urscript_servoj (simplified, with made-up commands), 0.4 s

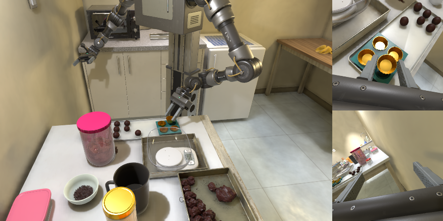R joints -33 52 -3 68 -1 65 -128, 317 -545 155, 82 57 -7, 54 -81 -23, 110. L joints 6 47 -94 116 62 -42 -150, 300 251 64, 69 -12 -72, -17 -99 0, 44. Torso joints 890. Base. Camera 1024 855 711, -63 -55 -54, -66 75 1
right: servoj([-0.5779, 0.9109, -0.0441, 1.1947, -0.0157, 1.1328, -2.2341])
right: rq_move(0)
left: servoj([0.1037, 0.8279, -1.6487, 2.0287, 1.0801, -0.7314, -2.6221])
left: rq_move(154)
set_torso([0.890])
set_base([0.000, 0.000, 0.0000])

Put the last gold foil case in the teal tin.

left: servoj([0.0840, 0.8346, -1.6560, 2.0102, 1.0837, -0.7034, -2.6119])
left: rq_move(155)
set_base([0.000, 0.000, 0.0004])
